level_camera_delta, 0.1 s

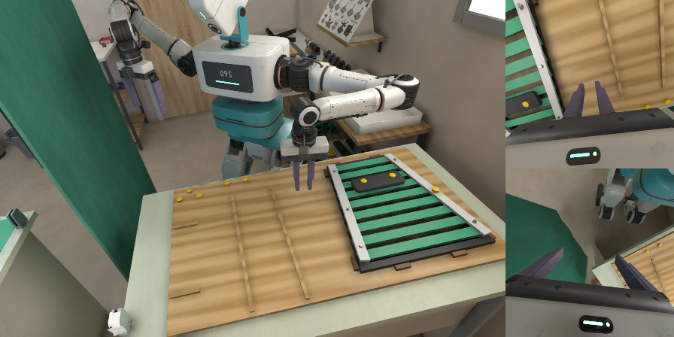R -427 458 952, 0 100 0, 87 0 -49, 128. L 98 624 650, 0 100 0, -100 0 -1, 27. Base. Camera 724, -6 64 77, 100 10 0

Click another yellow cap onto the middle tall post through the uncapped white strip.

R500500500500500500500 L446500511500500501500 B500500500
